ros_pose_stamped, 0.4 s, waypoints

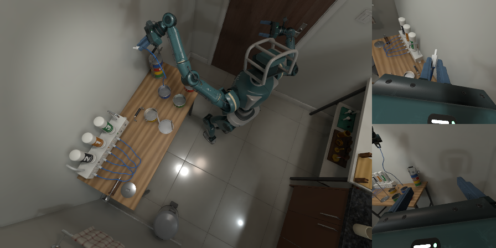R 344 -364 384, 76 65 -7, 65 -76 -1, 110. L 513 531 598, 20 82 -54, 97 -24 0, 14. Base. Camera -154 758 1375, 21 -21 -95, -59 -81 5
right_pose: {position: {x: 0.3439, y: -0.3639, z: 0.3842}, orientation: {x: -0.687, y: -0.250, z: -0.638, w: 0.241}}
right_gripper: {position: 0.1100}
left_pose: {position: {x: 0.5131, y: 0.5314, z: 0.5981}, orientation: {x: -0.690, y: -0.540, z: -0.379, w: 0.298}}
left_gripper: {position: 0.0142}
base: {forward: 0.0000, left: 0.0000, turn_left: 0.000}

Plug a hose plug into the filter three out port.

left_pose: {position: {x: 0.5130, y: 0.5314, z: 0.5982}, orientation: {x: -0.690, y: -0.541, z: -0.379, w: 0.297}}
left_gripper: {position: 0.0002}
base: {forward: 0.0000, left: 0.0001, turn_left: 0.000}
